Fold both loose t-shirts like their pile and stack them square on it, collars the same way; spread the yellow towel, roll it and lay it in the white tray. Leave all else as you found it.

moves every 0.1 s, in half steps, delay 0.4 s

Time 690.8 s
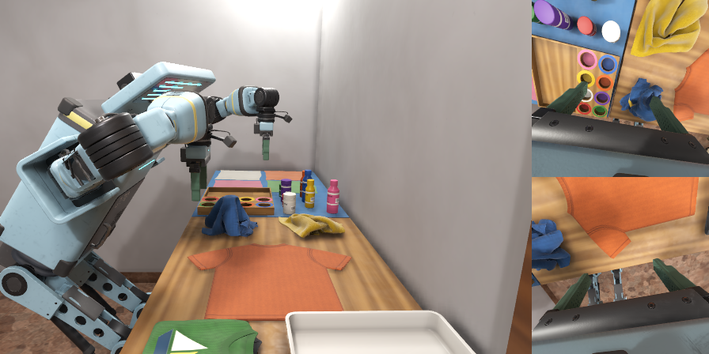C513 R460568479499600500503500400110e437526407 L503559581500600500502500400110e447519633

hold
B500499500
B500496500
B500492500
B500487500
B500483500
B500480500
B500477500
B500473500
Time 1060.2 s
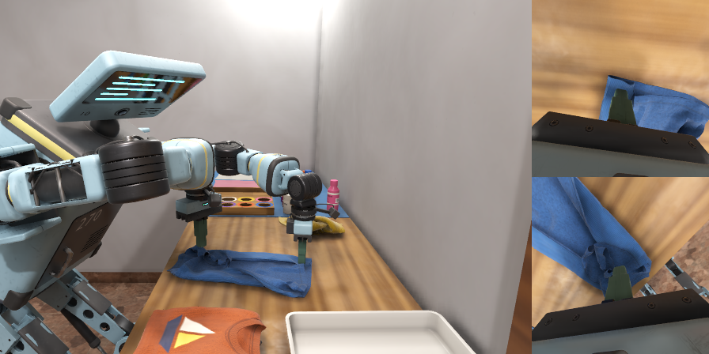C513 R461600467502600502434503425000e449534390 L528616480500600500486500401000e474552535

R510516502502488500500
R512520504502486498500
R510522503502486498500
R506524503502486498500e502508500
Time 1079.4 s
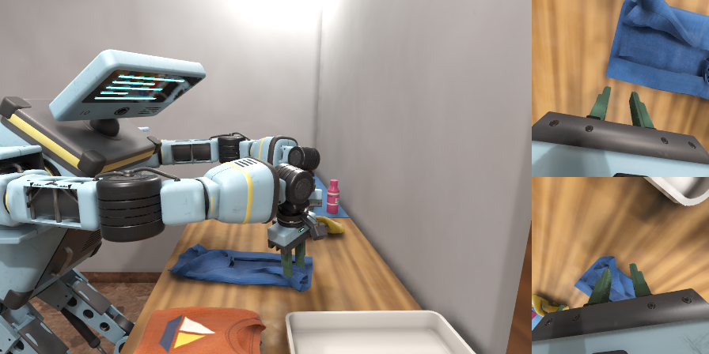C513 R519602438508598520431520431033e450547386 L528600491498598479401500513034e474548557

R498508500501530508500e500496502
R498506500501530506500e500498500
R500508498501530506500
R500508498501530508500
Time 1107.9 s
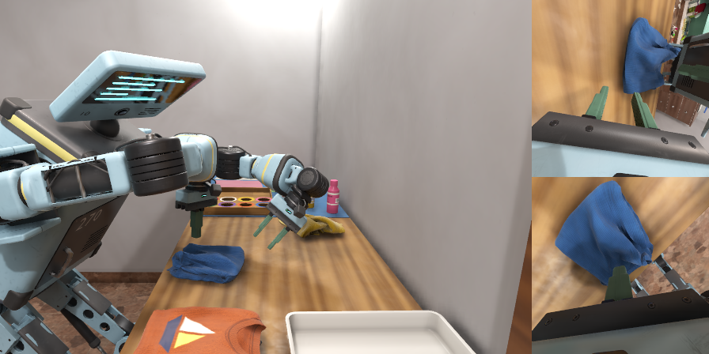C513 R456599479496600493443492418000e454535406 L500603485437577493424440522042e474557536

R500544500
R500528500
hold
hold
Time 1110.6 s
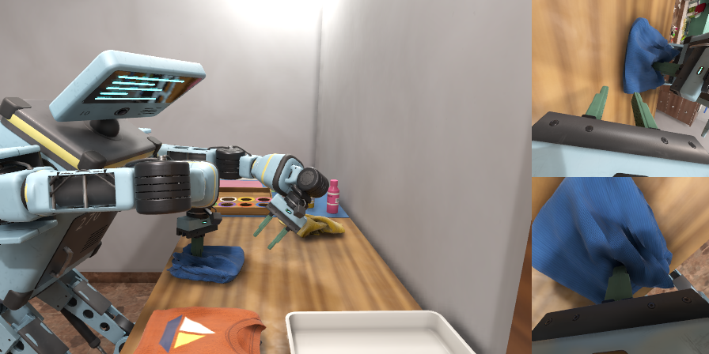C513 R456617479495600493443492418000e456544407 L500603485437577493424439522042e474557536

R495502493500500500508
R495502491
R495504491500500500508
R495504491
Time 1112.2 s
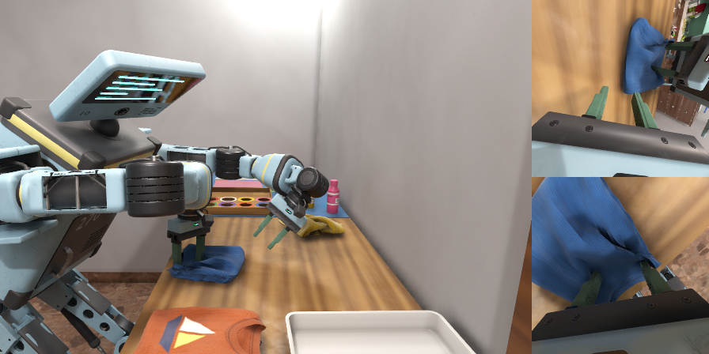C513 R451616472495600493443492418070e455543401 L500603485437577493424440522042e474557536

R495504491
hold
hold
R498502498
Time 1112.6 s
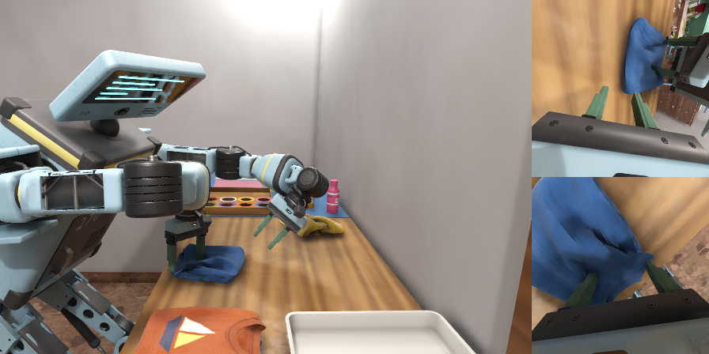C513 R450616471495600493443492418085e454543399 L500603485437577493424440522042e474557536

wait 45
R497500495498500500506e499490504
R495496493498500500512
R495492493
R499486496
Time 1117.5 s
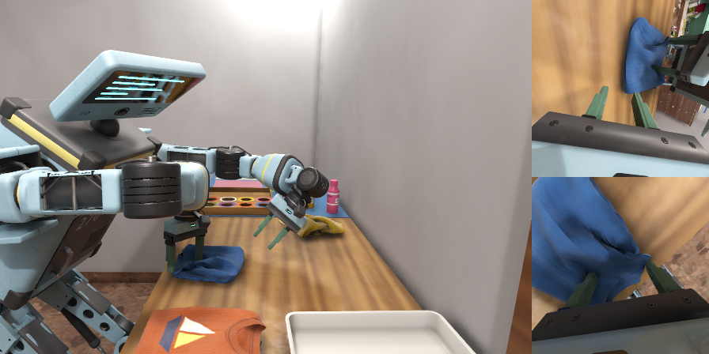C513 R450616470495600494443492418086e454543398 L500603485437577493424439522042e474557536

R498476498
R500468500
R500458500
R500454500
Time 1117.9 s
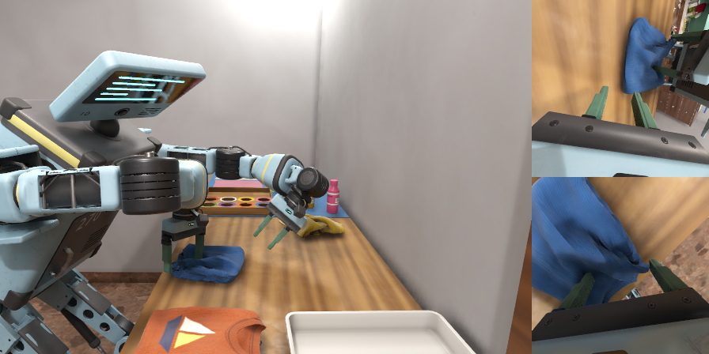C513 R449614469496600493443492418098e454541398 L500603485437577493424439522042e474557536

R498456500
R500464500500502502495
R504476499501510504500
R509484497503520509494
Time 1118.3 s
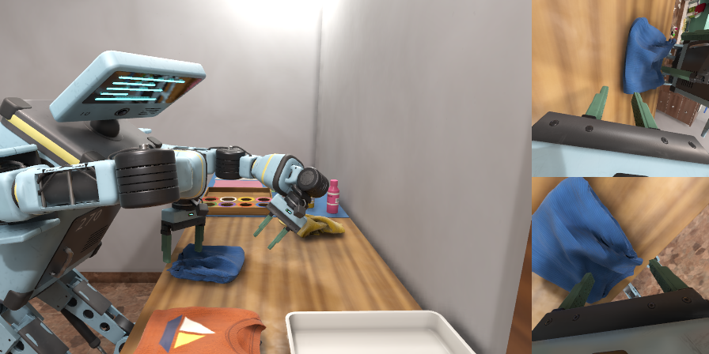C513 R449607469495600493443491418098e453538397 L500603485437577493424439522042e474557536

R517488495504524511500
R523488493504524511495
R530488490505526509500
R536490489503526509494e494500485
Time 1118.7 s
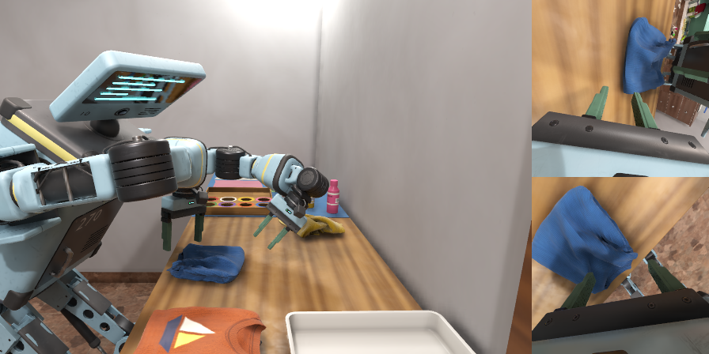C513 R450600469493600494439491421087e452534396 L500603485437577493424439522042e474557536

R540492488502524510500e496500489
R543492486504524511495
R545492485504524511500
R547494487505524509494
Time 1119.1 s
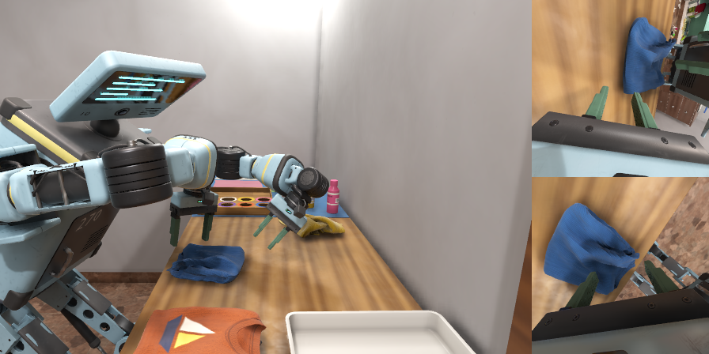C513 R455597467485599499426488434076e451536392 L500603485437577493424439522042e474557536

R546494489503524509500
R545496487503524509495
R540498488505524509500
R540500488504524511497
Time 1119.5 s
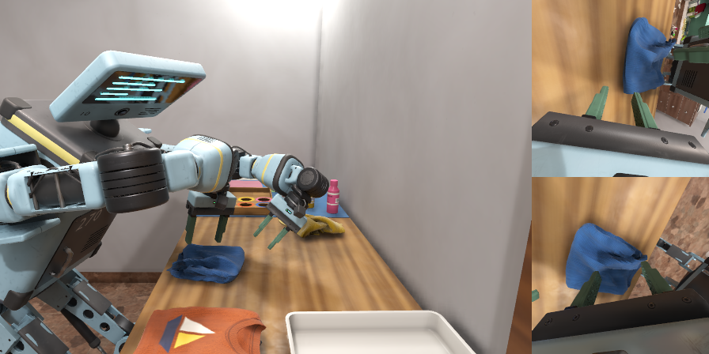C513 R465596464477597505416483448065e450537389 L500603484437577493424440522042e474557536

R536500491500520514500
R533502493498516516497
R531504493498514516500
R532508491497514518497
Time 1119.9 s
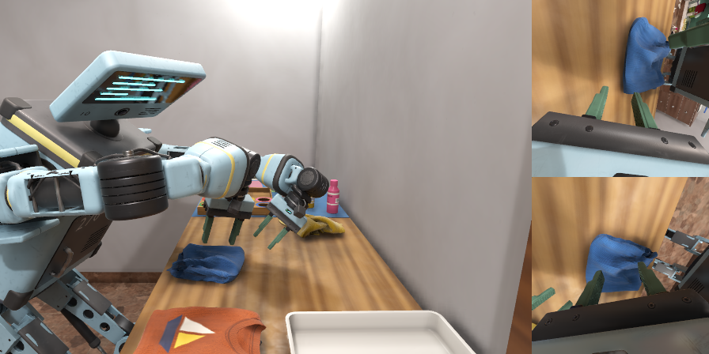C513 R474595461472595512410478464057e450539388 L500603485437577493424440522042e474557536

R532510491497516518500
R531514493497516518497
R531514493497514518500
R531518493497514518497
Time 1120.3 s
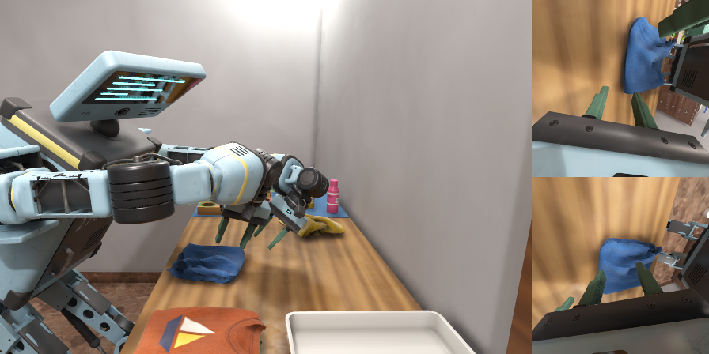C513 R482595460462591515409466475051e452542392 L500603485437577493424440522042e474557536

R531520495498514516500
R533520493497514518497
R531522493497514518500
R529522494498514516500
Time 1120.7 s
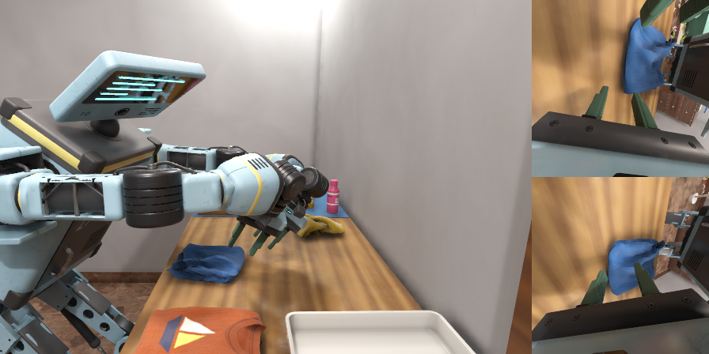C513 R489599458451585518413453486045e455546398 L500603485437577493424440522042e474557536

R517514496497508510500
hold
hold
hold
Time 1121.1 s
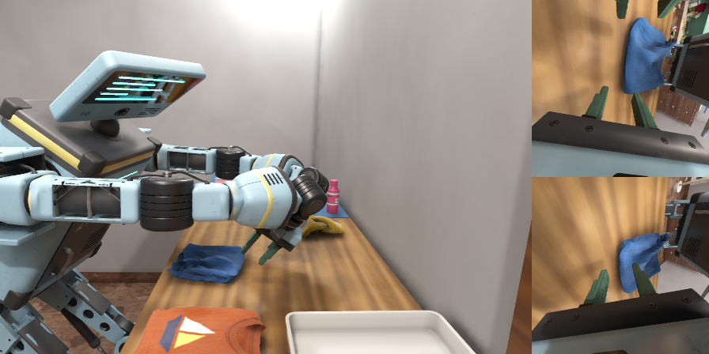C513 R495603456443579522419442497042e457552409 L500603485437577493424440522042e474557536

R486510502 L485508504e502496525
R469518505 L467518505
R458520508 L458520508
R458520508e493500454 L458520508
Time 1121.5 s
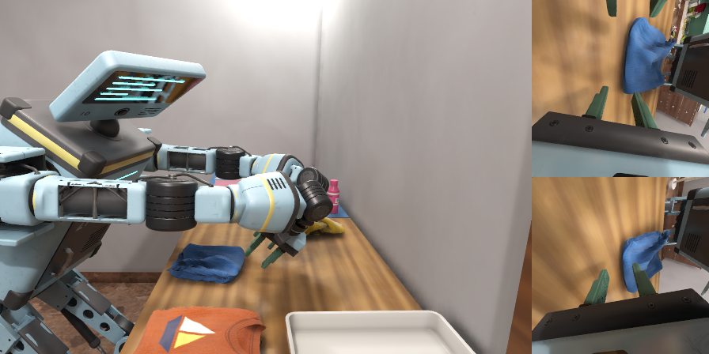C513 R497604456441577523420439499042e458554415 L500603485437577493424440522042e474557536

R460522508 L460520508
R463520506 L463520506
R475516504 L473516504
R486514502 L486512502
